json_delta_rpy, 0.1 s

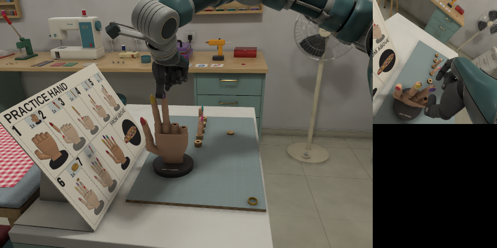R 585 -52 1041, 6 -4 -100, -9 -100 3, 20, tips 17 22 107, 17 71 109, 7 43 68, -10 41 60, -22 41 54. Base. Camera 417 657 1290, 15 -90 -42, -99 -15 -3

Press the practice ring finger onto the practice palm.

{"arm": {"position": {"x": -0.2, "y": 0.1, "z": 5.6}, "grip": 0.23, "middle": {"middle_x": 0.0, "middle_y": 0.6, "middle_z": 1.2}, "ring": {"ring_x": -0.5, "ring_y": 0.7, "ring_z": 1.6}}}
